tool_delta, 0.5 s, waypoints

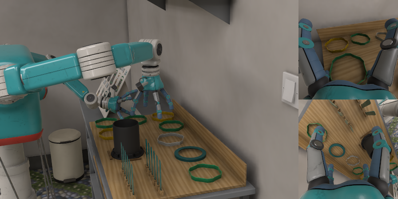R -8 434 1318, 0 100 0, -34 0 94, 126, tips 0 -73 123, 72 0 123, 0 72 123, -72 0 123. L -98 588 1829, 97 14 -17, -2 -69 -72, 126, tips 0 91 111, 90 0 112, 0 -90 111, -90 0 112. Base. Camera 1492, -1 29 96, 100 4 0

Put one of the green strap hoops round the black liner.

R500501500 L499497500t500490508i495500504m500505504r505500504 B500500500
